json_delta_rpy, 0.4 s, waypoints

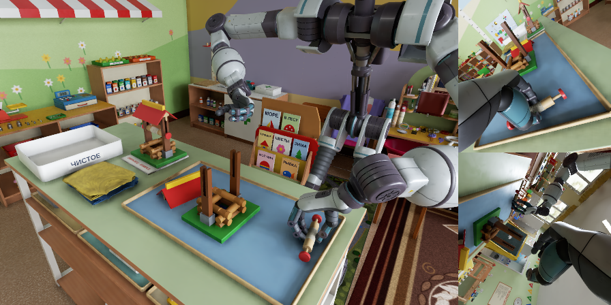R 542 -246 248, 100 4 0, -4 100 1, 39, tips 21 28 153, 30 88 154, 5 88 154. L 653 168 28, 0 0 -100, -26 96 0, 17, tips 22 -38 153, 30 -76 154, 6 -76 154. Camera 1239 387 563, -67 -60 -44, -67 75 1

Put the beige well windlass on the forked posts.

{"right": {"position": {"x": 0.2, "y": 0.1, "z": 0.2}, "rotation": {"roll": -0.1, "pitch": 0.5, "yaw": 0.0}, "thumb": {"thumb_x": -0.3, "thumb_y": -0.8, "thumb_z": -0.4}, "middle": {"middle_x": 0.0, "middle_y": 0.2, "middle_z": 0.0}}, "left": {"position": {"x": 1.7, "y": -6.5, "z": 32.4}, "rotation": {"roll": -0.1, "pitch": 0.3, "yaw": -0.2}, "grip": 0.02, "thumb": {"thumb_x": 1.9, "thumb_y": -19.9, "thumb_z": -5.9}, "index": {"index_x": -1.1, "index_y": 14.0, "index_z": -5.0}, "middle": {"middle_x": 0.0, "middle_y": 9.0, "middle_z": -3.0}}}
